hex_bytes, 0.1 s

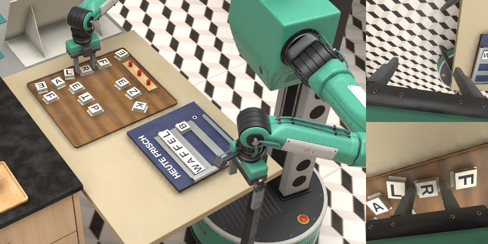R -296 1393 1711, 0 100 0, 87 0 49, 49. L 199 1169 984, 1 100 0, -40 0 92, 110. Base. Camera 1421, 3 69 72, 100 -4 0

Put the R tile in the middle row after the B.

8008008008008008008E1800800800800800800000800800800
